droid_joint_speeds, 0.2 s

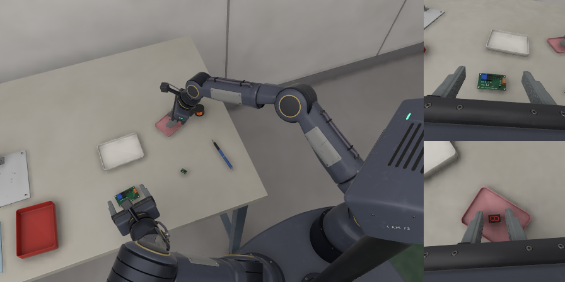R joints -18 75 13 44 -17 46 149, 677 128 26, 26 42 -87, 85 -53 0, 34. L joints 58 12 21 140 147 39 -9, 427 364 101, 89 6 -46, 7 -100 0, 90. Torso joints 495. Camera -52 321 1061, 48 -23 -85, -45 -89 -1

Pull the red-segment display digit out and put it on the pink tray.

[-0.03, -0.11, -0.01, 0.04, 0.02, 0.07, 0.02, 0.69, 0.00, 0.00, 0.00, 0.00, 0.00, 0.00, 0.00, 0.18, 0.000]
